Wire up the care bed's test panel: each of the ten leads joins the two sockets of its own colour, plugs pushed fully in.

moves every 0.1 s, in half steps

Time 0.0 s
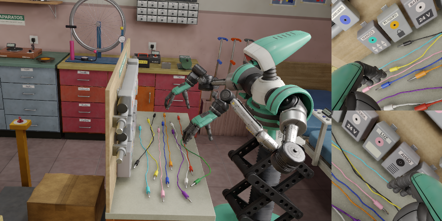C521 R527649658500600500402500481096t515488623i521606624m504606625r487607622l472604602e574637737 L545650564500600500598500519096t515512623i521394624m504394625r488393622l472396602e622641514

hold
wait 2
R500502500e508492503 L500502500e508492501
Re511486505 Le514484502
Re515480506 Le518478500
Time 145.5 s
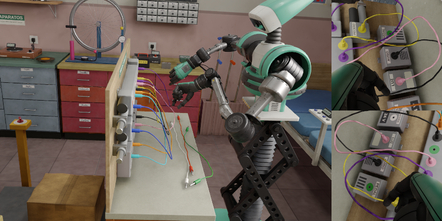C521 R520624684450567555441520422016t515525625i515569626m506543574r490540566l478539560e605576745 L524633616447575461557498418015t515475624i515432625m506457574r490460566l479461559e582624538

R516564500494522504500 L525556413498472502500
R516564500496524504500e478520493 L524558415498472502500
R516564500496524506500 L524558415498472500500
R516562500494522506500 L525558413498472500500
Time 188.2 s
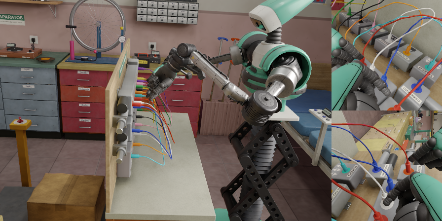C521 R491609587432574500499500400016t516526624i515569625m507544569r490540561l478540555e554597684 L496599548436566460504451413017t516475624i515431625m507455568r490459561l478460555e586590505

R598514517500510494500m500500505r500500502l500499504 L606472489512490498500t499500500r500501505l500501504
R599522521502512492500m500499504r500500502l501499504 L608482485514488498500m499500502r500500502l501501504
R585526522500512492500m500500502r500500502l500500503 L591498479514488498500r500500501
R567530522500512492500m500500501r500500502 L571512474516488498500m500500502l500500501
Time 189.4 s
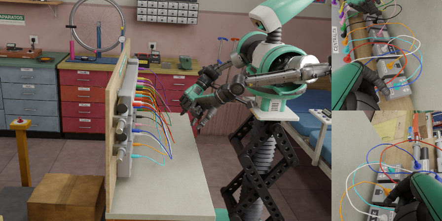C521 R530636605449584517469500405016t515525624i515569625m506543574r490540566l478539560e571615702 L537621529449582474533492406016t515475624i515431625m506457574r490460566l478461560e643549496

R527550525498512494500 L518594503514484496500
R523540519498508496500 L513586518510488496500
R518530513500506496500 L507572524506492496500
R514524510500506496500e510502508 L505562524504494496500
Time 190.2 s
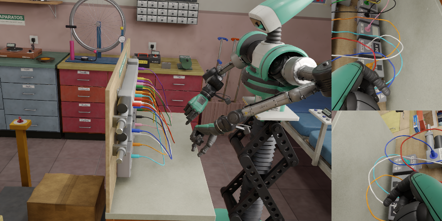C521 R538649611454587520460501408016t515525624i515569625m506543574r490540566l478539560e578620707 L541649535455587477545500411016t515475624i515431625m506457574r490460566l478461560e632558492

hold
hold
hold
hold
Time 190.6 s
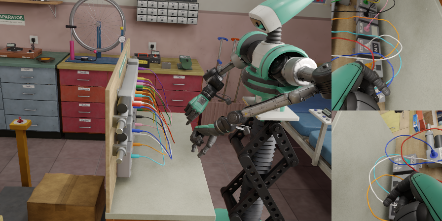C521 R538649611454587520460501408016t515525624i515569625m506543574r490540566l478539560e578620707 L541650536455587477545500411016t515475624i515431625m506457574r490460566l478461560e632559492

L500500500
hold
hold
hold
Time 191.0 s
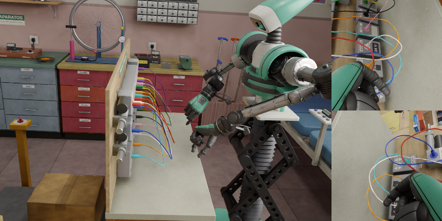C521 R538649611454587520460501408016t515525624i515569625m506543574r490540566l478539560e578620707 L541650536455587477545500411016t515475624i515431625m506457574r490460566l478461560e632559492

done
